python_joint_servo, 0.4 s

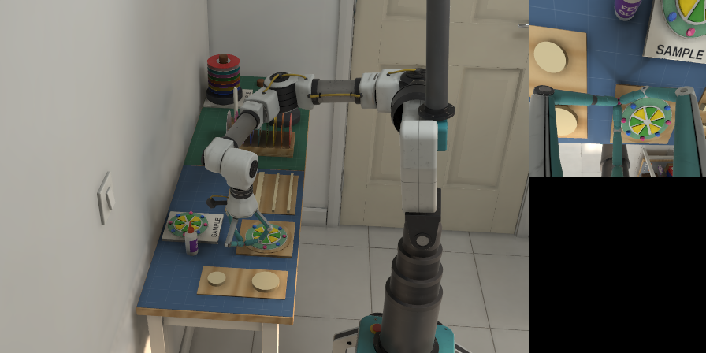R joints 88 9 -93 87 -99 89 5, 481 100 777, 1 -6 -100, -30 -95 6, 5, tips 0 -7 166, 9 5 167, -9 4 168. Torso joints 268. Base. Camera 109 1666 2099, 16 -81 -56, -98 -20 0
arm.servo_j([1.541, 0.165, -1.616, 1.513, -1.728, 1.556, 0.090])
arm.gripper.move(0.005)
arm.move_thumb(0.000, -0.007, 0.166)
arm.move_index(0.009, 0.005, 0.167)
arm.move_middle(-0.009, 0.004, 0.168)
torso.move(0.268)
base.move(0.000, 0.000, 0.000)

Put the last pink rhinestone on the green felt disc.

arm.servo_j([1.510, 0.288, -1.579, 1.605, -1.750, 1.554, 0.690])
arm.gripper.move(0.000)
arm.move_thumb(0.000, 0.004, 0.160)
arm.move_index(-0.008, -0.004, 0.156)
arm.move_middle(0.009, -0.003, 0.156)
